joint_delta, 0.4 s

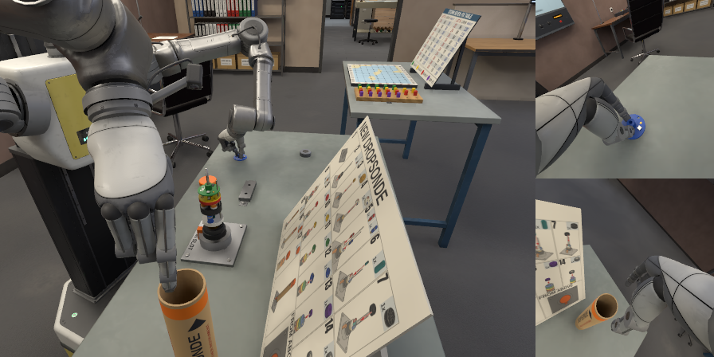R joints 125 67 -124 76 -86 70 -107, 711 -383 313, 0 0 -100, 70 -71 0, 48, tips 11 7 134, 16 95 135, 7 47 80, -11 43 71. L joints 88 69 -116 117 -78 89 46, 353 358 20, 5 27 -96, 95 -30 -3, 3, tips 16 -33 134, 18 -57 135, 7 -47 75, -11 -44 67. Torso joints 595. Base. Camera 933 -574 566, -38 77 -52, 90 43 -1

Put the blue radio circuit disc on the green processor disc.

R500500500500500500500499t500500500i500500500m499500500r500500500 L534510515521520534494497t500494499i500506498m500500495r500499496 B500500500
